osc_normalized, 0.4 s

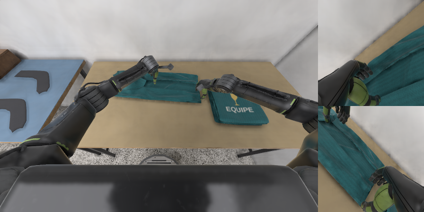R 519 -258 73, 2 0 -100, 99 15 2, 58, tips 15 10 124, 21 83 125, 4 83 125, -13 84 122, -28 86 109. L 644 26 82, 3 1 -100, -100 1 -3, 57, tips 15 -11 124, 21 -83 125, 4 -83 125, -13 -83 122, -27 -86 109. Base. Head 0 57. Camera 94 -2 596, 54 0 -84, 0 -100 0

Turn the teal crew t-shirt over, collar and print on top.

[-0.007, 0.024, -0.001, 0.000, 0.000, 0.000, -0.21, 0.000, 0.000, 0.000, 0.000, 0.000, 0.000, 0.000, 0.000, 0.000, 0.000, 0.000, 0.000, 0.000, 0.000, 0.000, 0.000, 0.000, 0.000, 0.000, 0.000, 0.000, -0.19, 0.000, 0.000, 0.000, 0.000, 0.000, 0.000, 0.000, 0.000, 0.000, 0.000, 0.000, 0.000, 0.000, 0.000, 0.000, 0.006, -0.008, 0.000, 0.000, 0.000]
